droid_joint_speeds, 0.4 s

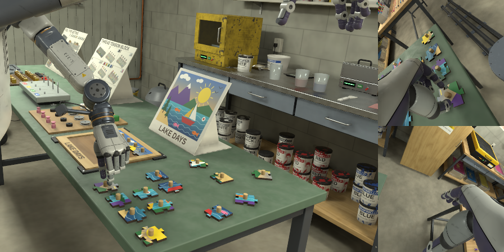R joints 110 17 -82 83 -106 91 -116, 607 -13 469, 0 0 -100, 100 0 0, 96, tips 15 -12 123, 21 106 124, 4 106 125, -13 107 122, -28 104 102. L joints 49 92 -97 118 -64 26 103, 298 342 32, 0 0 -100, -34 94 0, 13, tips 15 -28 124, 15 -67 125, 6 -43 74, -10 -40 66, -21 -39 60. Torso joints 791. Camera 247 -568 478, 27 91 -31, 96 -26 7

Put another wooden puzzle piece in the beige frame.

[0.00, 0.00, 0.00, 0.00, 0.00, 0.00, 0.00, 0.00, 0.000, 0.000, 0.000, 0.000, 0.000, 0.000, 0.000, 0.000, 0.000, 0.000, 0.000, 0.000, 0.000, 0.000, 0.000, -0.03, -0.04, -0.02, -0.05, 0.04, -0.05, -0.06, 0.97, 0.001, -0.012, 0.000, 0.000, 0.015, 0.000, 0.000, 0.000, 0.000, 0.000, 0.000, 0.000, 0.000, 0.000, 0.000, 0.000]
